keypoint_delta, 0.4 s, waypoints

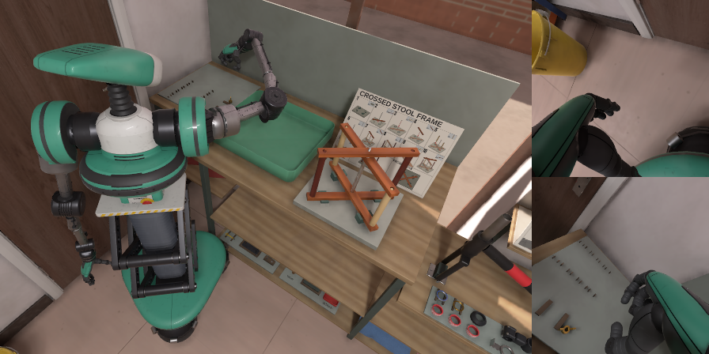R -120 777 1353, -2 98 19, -88 -11 46, 18, tips 17 23 107, 17 68 108, 6 44 75, -10 40 66, -21 39 59. L -715 1508 677, 46 88 12, 74 -45 51, 96, tips 15 12 123, 21 -106 124, 4 -106 125, -13 -107 122, -28 -104 102. Base. Camera 1829, 4 75 66, 100 -6 0

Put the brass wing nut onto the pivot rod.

R502602520499501467505508459t500503499i500498498m500500499r500501499l501501499 L500500500 B500500500
